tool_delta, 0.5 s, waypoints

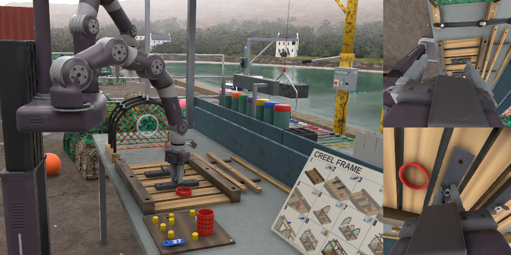R -48 545 1507, 0 100 0, -81 0 59, 20. L -291 173 1837, 0 100 0, 99 0 10, 94. Base. Camera 591, 0 21 98, 100 -2 0

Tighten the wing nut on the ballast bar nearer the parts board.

R500500500500500502534 L500500500500500500500 B500500500
